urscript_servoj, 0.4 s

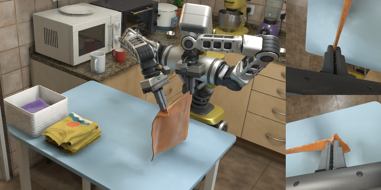R joints 119 -4 -105 50 -39 74 -41, 494 136 251, -1 48 -87, 100 3 0, 4. L joints 149 34 -114 113 -43 93 69, 309 142 252, -3 13 -99, 3 -99 -13, 3. Torso joints 396. Base. Camera 1507 774 906, -72 -52 -46, -61 79 6
servoj([2.0791, -0.0757, -1.8240, 0.8718, -0.6777, 1.2969, -0.7144]) # right
rq_move(246) # right
servoj([2.6008, 0.5929, -1.9980, 1.9797, -0.7550, 1.6281, 1.1982]) # left
rq_move(249) # left
set_torso([0.396])
set_base([0.000, 0.000, 0.0000])

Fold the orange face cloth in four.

servoj([2.0783, -0.0764, -1.8235, 0.8696, -0.6769, 1.2989, -0.7157]) # right
rq_move(247) # right
servoj([2.6010, 0.5912, -1.9983, 1.9792, -0.7552, 1.6296, 1.1985]) # left
rq_move(255) # left
set_base([0.000, 0.000, 0.0002])
